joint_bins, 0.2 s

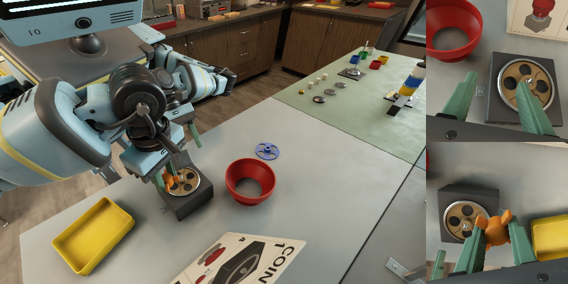R joints 133 32 -84 88 102 -103 -123, 539 -163 203, 0 1 -100, 2 -100 -1, 27. L joints 103 18 -70 126 -142 98 68, 483 -18 145, 69 -29 -67, -40 -92 -1, 47. Torso joints 377. Base. Camera 767 -310 550, -41 59 -69, 84 54 -3

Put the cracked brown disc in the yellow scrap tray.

134 132 125 116 129 125 112 0 140 108 117 110 129 126 138 110 127 128 128 128
